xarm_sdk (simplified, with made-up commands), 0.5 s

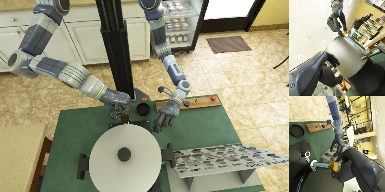R 543 54 283, 48 12 -87, -26 97 -1, 16, tips 14 25 124, 15 68 125, 7 43 66, -10 41 58, -21 40 54. L 566 193 187, 69 -39 -61, -41 48 -78, 35, tips 15 -21 124, 24 -71 126, 7 -72 125, -10 -40 66, -21 -39 60. Base. Camera 830 113 807, -59 4 -81, 10 100 -2
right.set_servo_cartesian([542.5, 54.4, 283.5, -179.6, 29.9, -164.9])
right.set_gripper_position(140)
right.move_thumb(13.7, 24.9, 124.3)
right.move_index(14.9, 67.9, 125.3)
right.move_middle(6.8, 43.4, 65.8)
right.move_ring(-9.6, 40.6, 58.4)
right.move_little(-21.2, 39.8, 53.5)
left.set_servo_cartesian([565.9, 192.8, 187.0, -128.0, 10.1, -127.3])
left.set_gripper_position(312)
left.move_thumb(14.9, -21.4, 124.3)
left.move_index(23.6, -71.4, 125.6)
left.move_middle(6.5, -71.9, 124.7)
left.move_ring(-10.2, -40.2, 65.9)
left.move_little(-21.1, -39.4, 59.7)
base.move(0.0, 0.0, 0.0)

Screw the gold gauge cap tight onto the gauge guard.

right.set_servo_cartesian([541.9, 58.3, 283.7, -179.9, 30.2, -213.6])
right.set_gripper_position(6)
right.move_thumb(17.2, 37.9, 121.2)
right.move_index(16.2, 57.3, 123.1)
right.move_middle(6.8, 44.5, 62.8)
right.move_ring(-10.5, 42.1, 56.2)
right.move_little(-21.3, 41.3, 51.5)
left.set_servo_cartesian([565.8, 192.8, 187.1, -128.1, 10.1, -127.3])
left.set_gripper_position(315)
left.move_thumb(15.1, -21.4, 124.2)
left.move_middle(6.6, -71.8, 124.8)
left.move_ring(-10.3, -40.3, 65.1)
left.move_little(-21.5, -39.3, 59.1)
base.move(-0.1, 0.0, 0.0)
